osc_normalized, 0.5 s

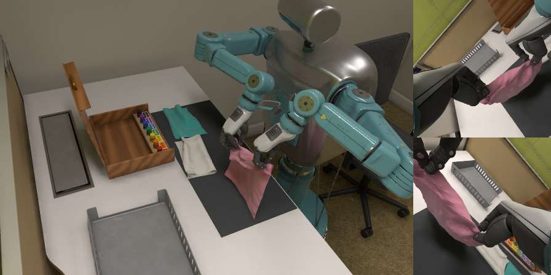R 428 116 190, -14 2 -99, 99 9 -14, 6, tips 15 32 124, 18 46 124, 4 62 124. L 416 261 247, -14 -3 -99, -99 7 14, 0, tips 12 -46 121, 21 -47 124, 4 -54 124. Base. Camera 914 838 955, -35 -67 -65, -91 42 5

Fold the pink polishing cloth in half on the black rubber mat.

[0.058, -0.003, -0.063, 0.011, -0.052, 0.000, 1.00, 0.000, 0.000, 0.000, 0.000, 0.000, 0.000, 0.000, 0.000, 0.000, 0.082, -0.004, -0.057, -0.007, -0.050, 0.000, 1.00, 0.000, 0.000, 0.000, 0.000, 0.000, 0.000, 0.000, 0.000, 0.000, 0.000, 0.000, 0.000]
